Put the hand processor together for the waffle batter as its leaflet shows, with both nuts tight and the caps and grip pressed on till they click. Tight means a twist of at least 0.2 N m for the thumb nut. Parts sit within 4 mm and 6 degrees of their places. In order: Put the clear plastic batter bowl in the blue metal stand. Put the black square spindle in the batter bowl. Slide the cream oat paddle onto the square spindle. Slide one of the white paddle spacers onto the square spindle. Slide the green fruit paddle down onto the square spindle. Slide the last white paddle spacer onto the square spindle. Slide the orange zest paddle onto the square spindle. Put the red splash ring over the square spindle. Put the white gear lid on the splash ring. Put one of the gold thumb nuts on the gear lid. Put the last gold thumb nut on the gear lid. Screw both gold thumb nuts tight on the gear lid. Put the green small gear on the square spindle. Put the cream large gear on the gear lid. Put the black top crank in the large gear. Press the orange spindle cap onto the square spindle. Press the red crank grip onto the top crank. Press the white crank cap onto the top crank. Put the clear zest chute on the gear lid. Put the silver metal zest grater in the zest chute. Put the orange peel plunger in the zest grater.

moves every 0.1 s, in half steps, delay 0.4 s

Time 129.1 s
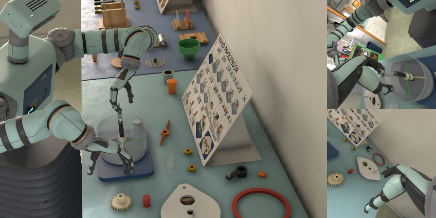C533 R459714510500600500599500511080t513490603i518589604m503589605e364686499 L465723603515598491552500585046t513490605i520432606m506432605e476706692

L553514543500434507500
L553526543500432507500
L551538542499432509500
L548558540497434508500
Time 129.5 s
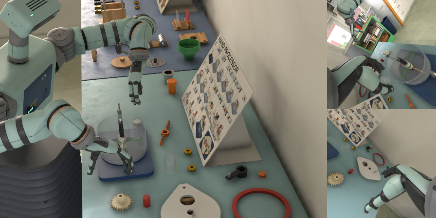C533 R459714510500600500599500511080t513490603i518589604m503589605e364686499 L476723611510599499503500600046t513490605i520432606m506432605e473701704

L543576536497436505500
L531588528497448505500
L519592518496464502500
L509576508497480501500
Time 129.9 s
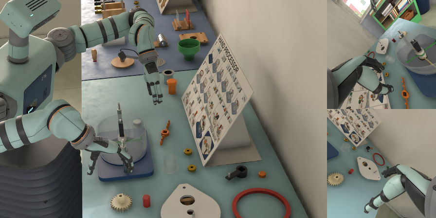C533 R459714510500600500599500511080t513490603i518589604m503589605e364686499 L488732620503600502453500588046t513490605i520432606m506432605e470701713

L499552504
L496524502
hold
L497498501
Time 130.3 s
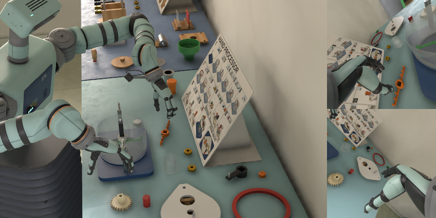C533 R459714510500600500599500511080t513490603i518589604m503589605e364686499 L493750625500600500430500571046t513490605i520432606m506432605e469707716

hold
L499498502
hold
L499510502
L499532502501498498500
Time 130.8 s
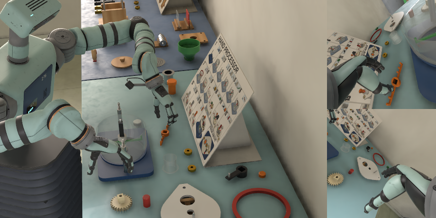C533 R459714510500600500599500511080t513490603i518589604m503589605e364686499 L493755625500600500429500571046t513490605i520432606m506432605e469711716

L499544502503496499500
L499544502
L499538502
L496530502
L496518502
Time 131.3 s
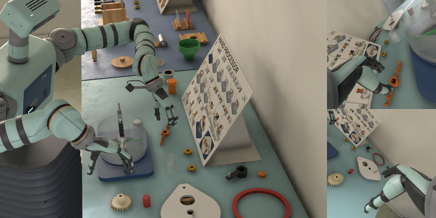C533 R459714510500600500599500511080t513490603i518589604m503589605e364686499 L493760625500600500429500570046t513490605i520432606m506432605e469715715

hold
hold
hold
hold
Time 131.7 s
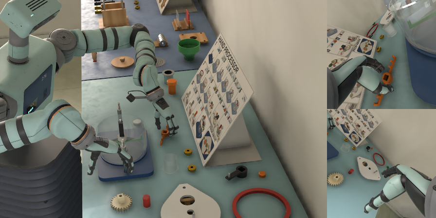C533 R459714510500600500599500511080t513490603i518589604m503589605e364686499 L493767625500600501428499569046t513490605i520432606m506432605e469719715

L498496499
hold
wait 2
Lt500495500i500505500m500505500
hold
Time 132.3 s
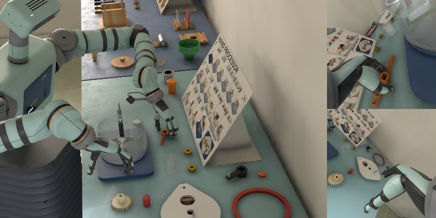C533 R459714510500600500599500511080t513490603i518589604m503589605e364686499 L493769624500600501428499569046t513490605i520432606m506432605e469719715

Li500505500m500505500
Lt500496500i500505500m500505500
Lt500495500i500506500m500505500
Li500506500m500505500
Lt500495500i500506500m500505500
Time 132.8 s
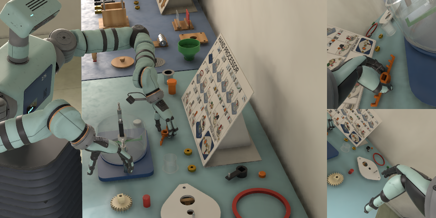C533 R459714510500600500599500511080t513490603i518589604m503589605e364686499 L493768624500600501428499569037t513486605i520436606m506436605e469719715

Lt500495500i500506500m500505500
Lt499494500i500506500m500505500
Lt500496499i500502499m500501500
Lt500491498i499503499m500502499
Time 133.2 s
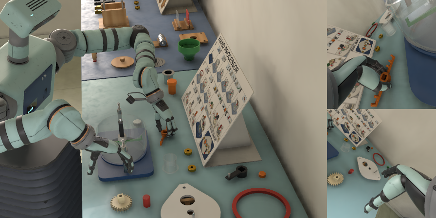C533 R459714510500600500599500511080t513490603i518589604m503589605e364686499 L493768624500600501428499569026t513481605i520443606m506442605e469719715

Lt501487496i499505498m500504498
Lt501486496i499507498m499506497
Li499508498m499507498
hold
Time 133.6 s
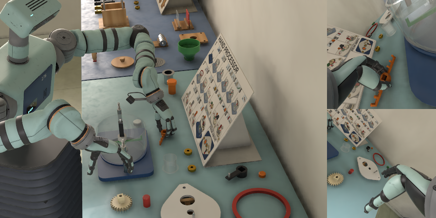C533 R459714510500600500599500511080t513490603i518589604m503589605e364686499 L493768624500600501428499569023t513480605i520445606m506444606e469719715

Li499508498m500507498
hold
L499484502
L499462502
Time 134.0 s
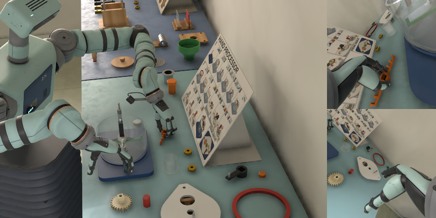C533 R459714510500600500599500511080t513490603i518589604m503589605e364686499 L493768624500600501428499569021t513479604i520445606m505444605e469719715

L497436501499498502500
L496414499498494503500
L491394496497488505500
L480376487494480508500
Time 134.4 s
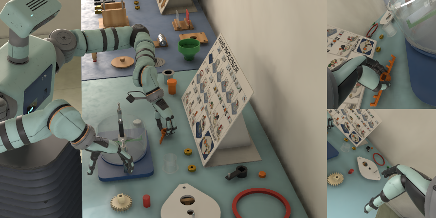C533 R459714510500600500599500511080t513490603i518589604m503589605e364686499 L493765625500600501428499569021t513479604i520446606m505445605e469717715

L465374474489474512500
L445382460487468515500
L425406447488466514500
L408434433489472512500
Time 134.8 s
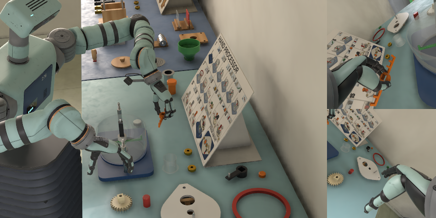C533 R459714510500600500599500511080t513490603i518589604m503589605e364686499 L491743623496600498422498562021t513479604i520446606m505445605e470704713

L402468427492482509500t502486497
L406500432495492504500
L427522448
L457536471
